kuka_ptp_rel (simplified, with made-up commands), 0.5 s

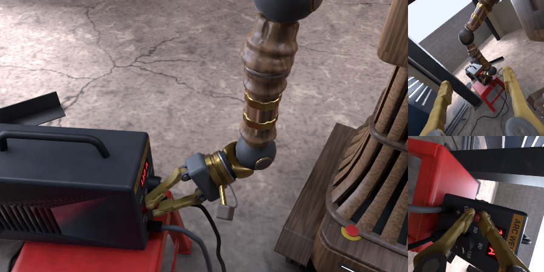R joints 83 6 -1 86 35 68 -76, 496 -414 412, 67 -62 -41, 19 -40 90, 8. L joints 121 39 20 121 59 -53 -8, 361 74 718, 0 -100 -7, -91 3 -41, 100. Torso joints 103. Camera 818 -117 1000, -62 -37 -69, -51 86 -1

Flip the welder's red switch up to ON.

R: PTP_REL {A1 -0.16, A2 0.05, A3 -0.07, A4 -0.21, A5 -0.18, A6 0.00, A7 0.12}
R: GRIP(22.5)
L: PTP_REL {A1 -0.09, A2 -0.09, A3 0.06, A4 -0.11, A5 0.04, A6 -0.01, A7 0.05}
